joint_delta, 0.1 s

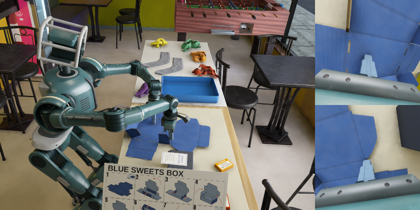R joints 102 14 -105 69 -78 80 -123, 563 -63 66, 8 0 -100, -8 -100 -1, 0. L joints 76 45 -78 108 89 -76 56, 448 109 27, 5 -36 -93, -9 -93 35, 0. Torso joints 272. Base. Camera 626 -1171 964, -10 84 -54, 99 14 3

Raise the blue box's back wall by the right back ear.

R534536494614468477574501 L489495490492487509497501 T499
